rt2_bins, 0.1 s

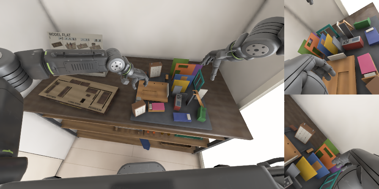R 477 -311 291, 0 0 -100, 100 0 0, 81, tips 13 -10 103, 18 89 104, 3 90 105, -11 90 102, -24 88 86. L 501 -15 181, 0 0 -100, -40 92 0, 43, tips 13 -11 104, 20 -67 105, 5 -67 105, -8 -33 55, -18 -33 50. Base. Camera 129 -5 588, 61 -3 -79, -6 -100 0

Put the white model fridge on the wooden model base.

0 128 128 128 128 128 128 0 128 128 128 128 128 128 128 128 128 128 128 128 128 128 128 125 123 125 129 128 114 117 128 128 128 128 128 128 128 128 128 128 128 128 128 128 128 128 128 128
